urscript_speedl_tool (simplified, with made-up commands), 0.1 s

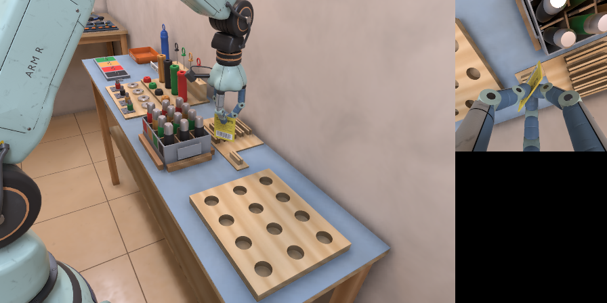R 13 391 726, -1 100 2, 39 -2 92, 0, tips 0 -9 146, 6 4 146, -5 4 146. Base. Camera 518, 3 57 82, 100 -5 0

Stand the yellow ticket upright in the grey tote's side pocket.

speedl(in_tool([0.066, -0.028, -0.015, 0.03, 0.04, -0.72]), a=5)
rq_move(235)
set_thumb([0.000, 0.000, 0.000])
set_index([0.000, 0.000, 0.000])
set_middle([0.000, 0.000, 0.000])
set_base([0.000, 0.000, 0.00])
